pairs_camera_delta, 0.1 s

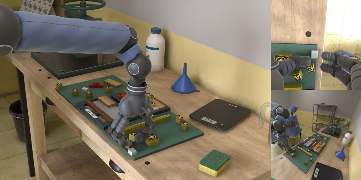R -11 171 1288, -8 93 37, -84 13 -53, 22, tips 0 -23 159, 15 22 160, -15 22 161. Base. Camera 1626, 1 -91 -42

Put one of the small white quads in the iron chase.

position x=+0 y=+6 z=+3 grip=+1 thumb thumb_x=+0 thumb_y=+0 thumb_z=+0 index index_x=+0 index_y=-1 index_z=+0 middle middle_x=+0 middle_y=+0 middle_z=+0
